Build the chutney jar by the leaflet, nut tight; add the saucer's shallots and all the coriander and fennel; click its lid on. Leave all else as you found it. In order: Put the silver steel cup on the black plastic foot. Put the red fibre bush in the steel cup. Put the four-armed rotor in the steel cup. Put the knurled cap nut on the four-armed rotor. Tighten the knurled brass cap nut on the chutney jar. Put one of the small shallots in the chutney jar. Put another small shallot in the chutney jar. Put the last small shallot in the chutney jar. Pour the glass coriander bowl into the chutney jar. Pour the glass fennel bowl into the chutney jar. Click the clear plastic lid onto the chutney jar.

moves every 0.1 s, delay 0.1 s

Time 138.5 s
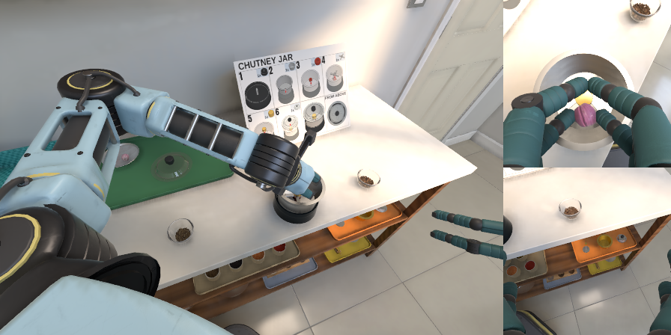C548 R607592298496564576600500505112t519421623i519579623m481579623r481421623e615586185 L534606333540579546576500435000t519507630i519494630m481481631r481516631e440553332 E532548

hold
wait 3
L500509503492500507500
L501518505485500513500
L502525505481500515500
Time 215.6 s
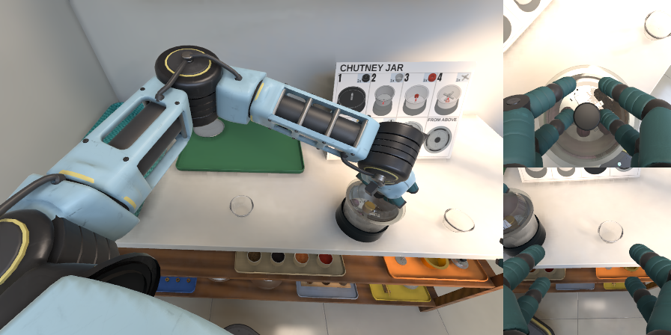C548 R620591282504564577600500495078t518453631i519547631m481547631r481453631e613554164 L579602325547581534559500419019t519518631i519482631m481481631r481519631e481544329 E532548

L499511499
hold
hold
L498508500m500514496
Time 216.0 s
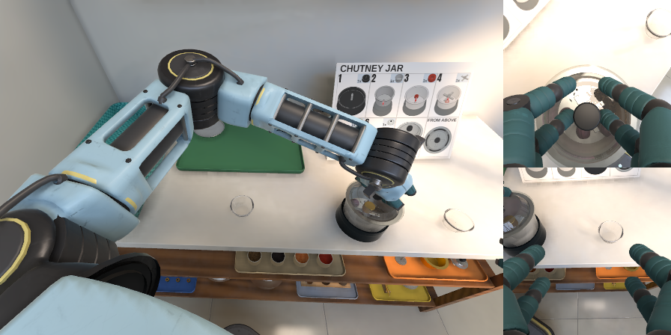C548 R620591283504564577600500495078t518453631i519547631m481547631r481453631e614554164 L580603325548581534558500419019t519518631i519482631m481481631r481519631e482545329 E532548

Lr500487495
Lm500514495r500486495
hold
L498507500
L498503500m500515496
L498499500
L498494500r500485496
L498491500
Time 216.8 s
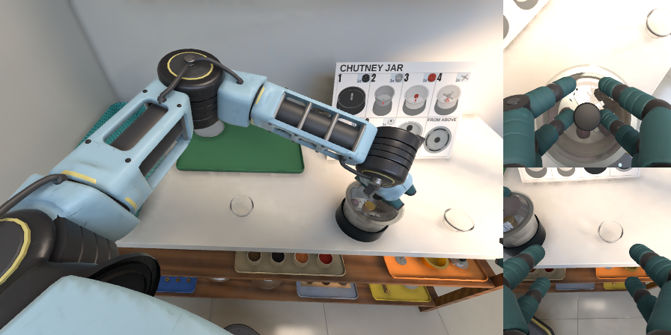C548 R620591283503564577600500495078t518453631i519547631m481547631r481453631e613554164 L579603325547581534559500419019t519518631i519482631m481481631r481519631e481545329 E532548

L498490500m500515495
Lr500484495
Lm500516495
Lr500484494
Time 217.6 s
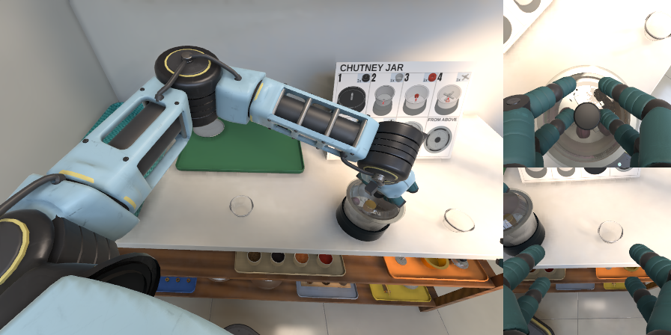C548 R620591282503564577600500495078t518453631i519547631m481547631r481453631e613554163 L579601325548581534559500419019t519518631i519482631m481481632r481519632e480544329 E532548

Lm500517493
hold
hold
hold
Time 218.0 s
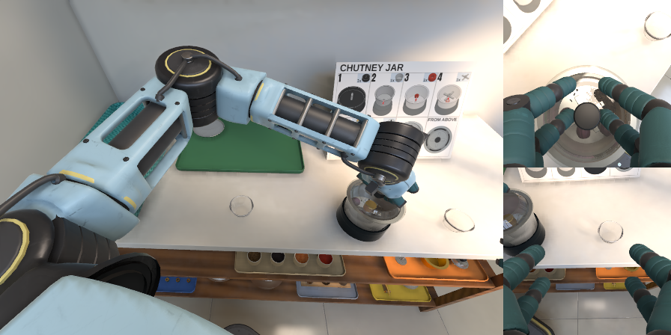C548 R620591282503564577600500495078t518453631i519547631m481547631r481453631e613554163 L579601325548581534559500419019t519518631i519482631m481481632r481519632e481544329 E532548

Lr500482492
Lm500517492
hold
Lm500518492
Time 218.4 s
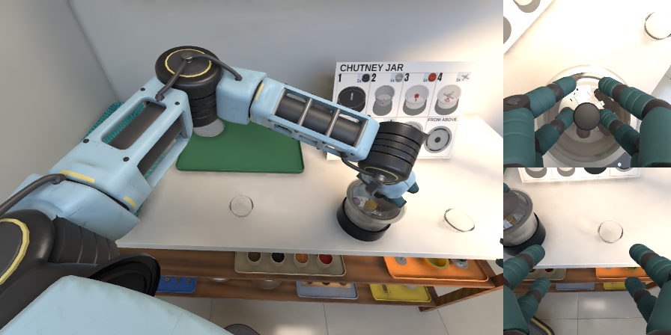C548 R620591282503564577600500495078t518453631i519547631m481547631r481453631e613554163 L579601325548581534559500419019t519518631i519482631m481481631r481519631e481544329 E532548

hold
Lr500482492
hold
L498500499m500519492
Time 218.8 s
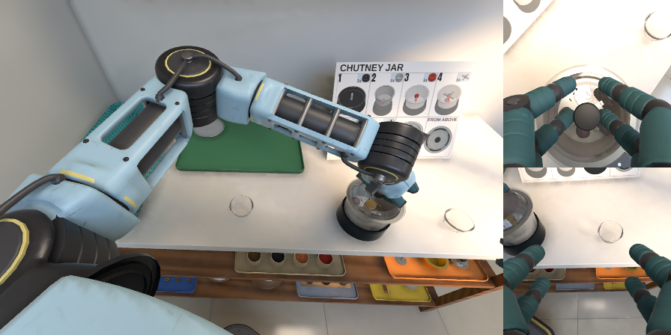C548 R620591282503564577600500495078t518453631i519547631m481547631r481453631e613554163 L579601325548581534559500419019t519518631i519482631m481481631r481519631e481544329 E532548

L498504499
L498507499r500481492
L498506499
Lt500509500i500491500m500510494r500490494
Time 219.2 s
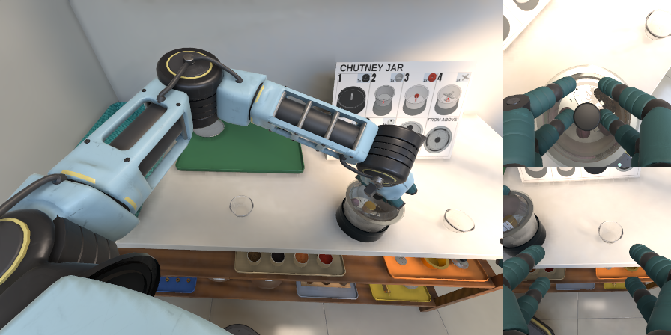C548 R620591282503564577600500495078t518453631i519547631m481547631r481453631e613554163 L579603325548581534559499419019t519518631i519482631m481481631r481519631e481545329 E532548

Lm500509495r500492495
Lm500507495r500493495
Lm500506496r500494496
Lm500505497r500495497
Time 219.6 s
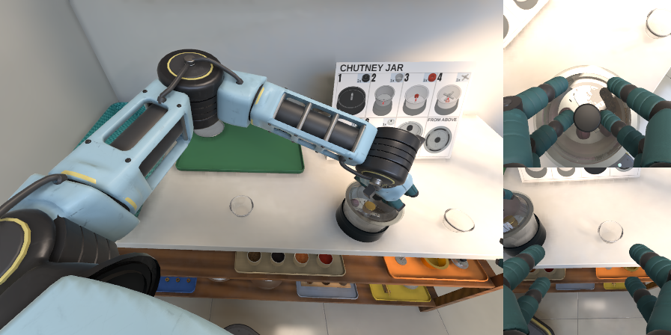C548 R620591282503564577600500495078t518453631i519547631m481547631r481453631e613554164 L579603325548581534559499419036t519527631i519474631m481480629r481520629e481545329 E532548

Lm500503498r500497498
Lm500502499r500498499
Lm500501500r500499500
Lm500500501r500500501
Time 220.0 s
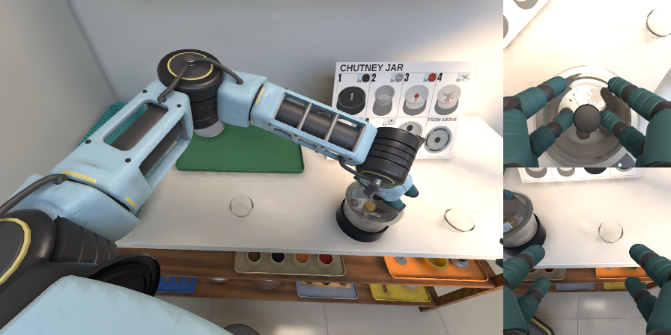C548 R620591282503564577600500495078t518453631i519547631m481547631r481453631e613554164 L579603325548581534559499419037t519527631i519473631m481480628r481521628e481545329 E532548

Lm500499501r500501501
Lm500498502r500502502
Lm500496502r500503502
Lm500495501r500505501
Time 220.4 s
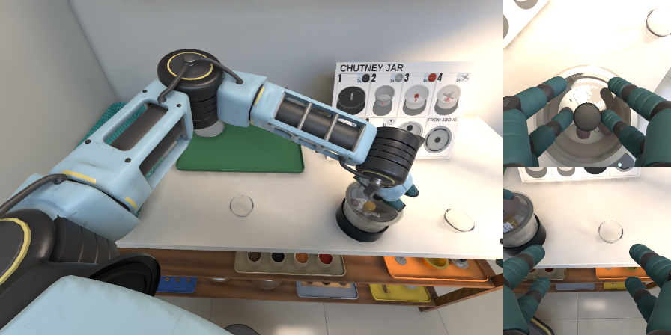C548 R620591282504564577600500495078t518453631i519547631m481547631r481453631e613554164 L579603325548581534559500419037t519527631i519473631m481478630r481522630e481545329 E532548

Lm500496501r500504501
L498498500t500503500i500497500m500495500r500506500
L498488500t500514500i500485500m500484500r500516500e499491499
L497474501t500526500i500474500m500470500r500527500
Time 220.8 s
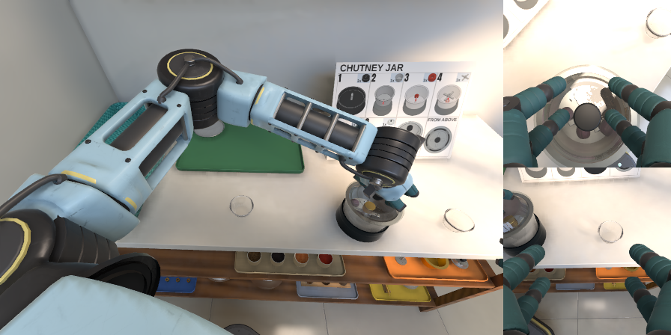C548 R620591282503564577600500495078t518453631i519547631m481547631r481453631e613554164 L579603325548581534559500419044t519531631i519470631m481471631r481530631e481545329 E532548

L486465505501502499500t500525500i500475500r500526500
L471462512502503497500
L452468520504506495500
L437475528505507493500
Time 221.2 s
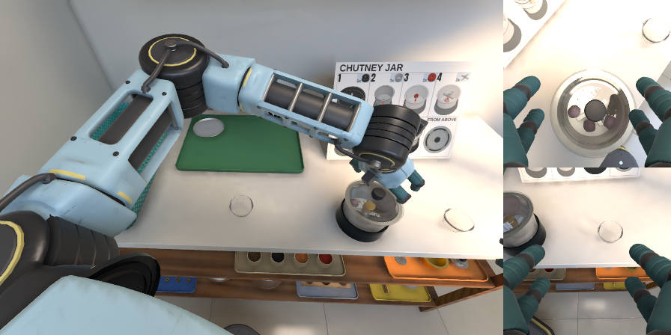C548 R620591282503564577600500496078t518453631i519547631m481547631r481453631e613554164 L573592328550579534556500417092t519555632i519446631m481445631r481554631e472540331 E532548

L428483532505508492500m500499500r500501500
L423490533505508492500i500499500
L422496533505509493500
L422500533505509493500e400518475
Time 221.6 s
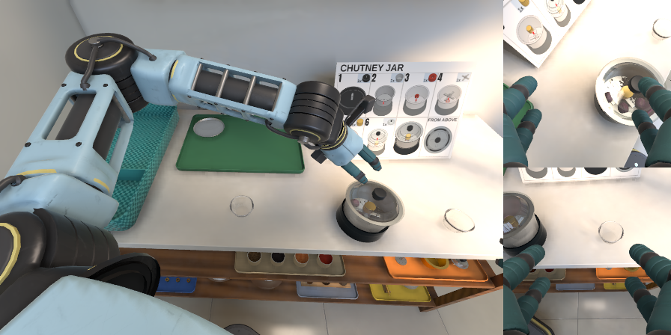C548 R620591282503564577600500496078t518453631i519547631m481547631r481453631e613554163 L552588337560573533549500413094t519556631i519445631m481444631r481555631e443542332 E532548

L422504533504509492500
L424507532504508492500
L435509528503506493500
L449510522502504496500
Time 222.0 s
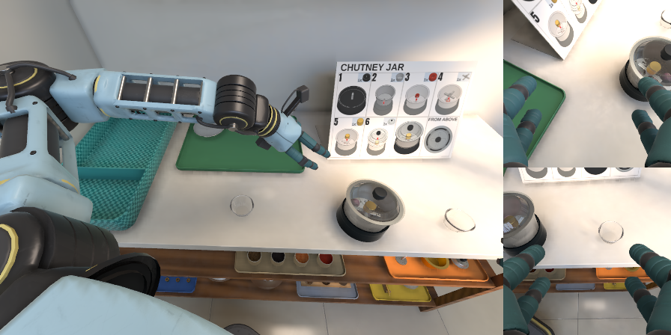C548 R620591282503564577600500496078t518453631i519547631m481547631r481453631e614554164 L532588346568567531541500409094t519556631i519445631m481444631r481555631e421547324 E532548

L467508514501502498500
hold
L492503503
hold
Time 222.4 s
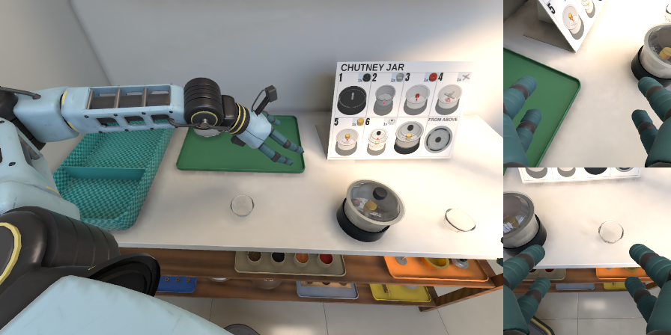C548 R621591283504564577600500495078t518453631i519547631m481547631r481453631e614554164 L522591351571564530539500408094t519556631i519445631m481444631r481555631e409552315 E532548

hold
hold
hold
hold
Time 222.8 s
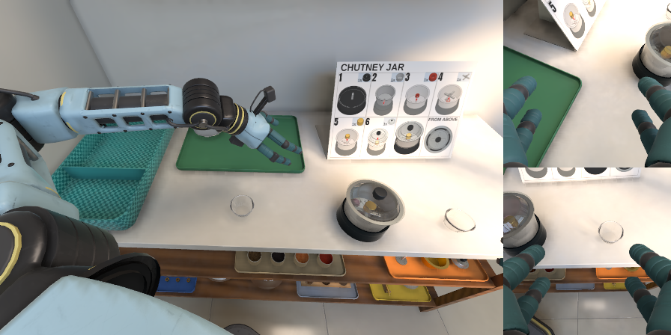C548 R620591283504564577600500495078t518453631i519547631m481547631r481453631e614554164 L522591351571564530539500408094t519556631i519445631m481444631r481555631e409552314 E532548

hold
hold
hold
hold
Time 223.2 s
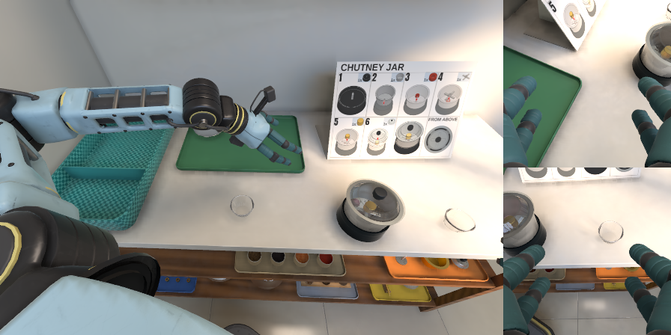C548 R620591283504564577600500495078t518453631i519547631m481547631r481453631e614554164 L522591351571564530539500408094t519556631i519445631m481444631r481555631e409552314 E532548

done
